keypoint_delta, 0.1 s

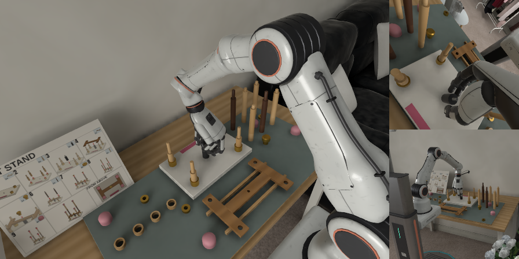R -19 675 690, -29 94 15, 82 33 -46, 34, tips 21 38 177, 34 93 178, 9 94 178, -14 59 81, -31 59 73. Base. Camera 781, -6 65 76, 100 9 0

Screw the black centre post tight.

R504500518486500445499499489t500500500i500501500m500499500r500498507l501498507 B500500500
